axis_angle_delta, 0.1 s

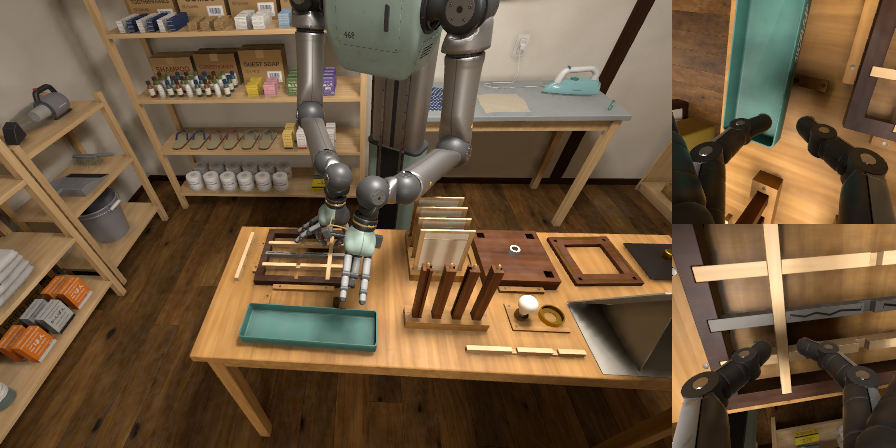R 428 71 57, 15 -6 -99, 53 -84 13, 21, tips 0 -20 145, 23 102 129, 0 19 146, -23 102 129. L 551 227 125, 42 -1 -91, -73 -60 -33, 21, tips 0 20 145, 23 -99 132, 0 -19 147, -23 -99 132. Base. Camera 961 526 794, -57 -46 -69, -60 80 -4

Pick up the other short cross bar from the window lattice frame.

right position: 0.0 0.0 -1.3; gripper: 2.2; thumb: 0.0 0.0 0.0; index: 0.0 0.0 0.0; middle: 0.0 0.0 0.0; ring: 0.0 0.0 0.0
left gripper: 2.1; thumb: 0.0 0.1 0.0; index: 0.0 -0.3 -0.3; middle: 0.0 0.0 0.0; ring: 0.0 -0.3 -0.3
base: 0.0 0.0 0.0
